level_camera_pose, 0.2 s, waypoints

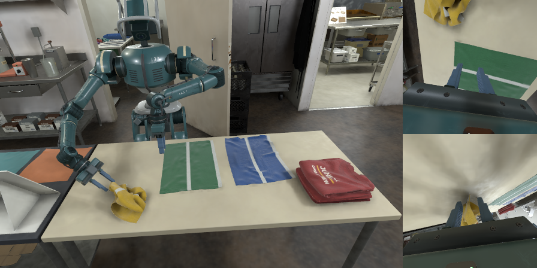R -438 693 715, 69 71 -14, 43 -25 86, 35. L -192 555 780, 1 99 -17, -3 17 98, 35. Base. Camera 1524, -3 53 85, 100 5 0
R390673429569571486543475586035 L452639445501599483497517598035 B500500500

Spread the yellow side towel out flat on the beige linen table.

R391674429
